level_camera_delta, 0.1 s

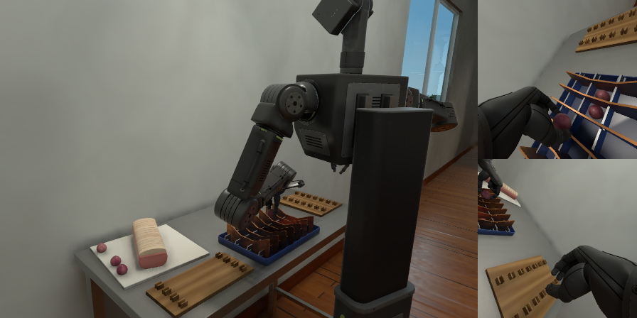R 469 381 1436, -25 97 8, -92 -26 30, 15, tips 13 26 105, 18 54 105, 4 53 105, -11 54 102, -24 55 91. L 134 469 1144, 0 100 -1, 36 -1 -93, 16, tips 13 -19 105, 13 -59 105, 5 -37 54, -9 -35 48, -18 -35 44. Base. Camera 572, 0 23 97, 100 -2 0

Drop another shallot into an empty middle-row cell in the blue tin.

R500500500500500500499t500500500i500500500m500500500r500500500l500500500 L513517499500500500485t501491499i501507499m500500500r500500500l500501501 B500500500
